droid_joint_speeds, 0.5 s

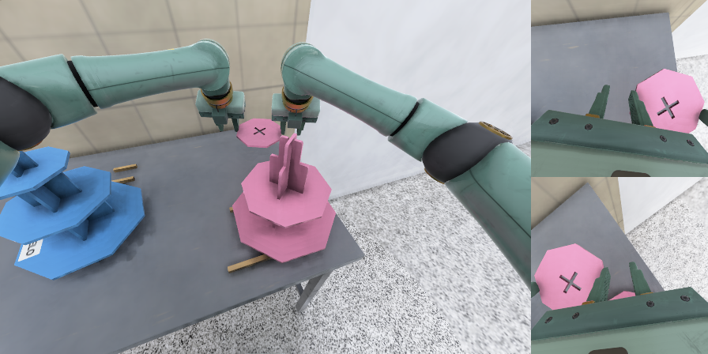R joints 95 14 -73 74 94 -111 -84, 659 -75 165, 44 -3 -90, -8 -100 -1, 35. L joints 111 20 -99 73 105 -87 -101, 674 108 167, 44 0 -90, -5 -100 -2, 35. Torso joints 269. Base. Head 0 46. Camera 176 0 465, 70 0 -72, 0 -100 0

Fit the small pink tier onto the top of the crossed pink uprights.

[0.31, 0.25, 0.11, 0.46, 0.42, -0.29, 0.14, 0.67, 0.50, 0.03, -0.01, 0.44, 0.31, -0.38, 0.69, 0.67, -0.002, 0.000, 0.000, 0.000, 0.00, 0.00]
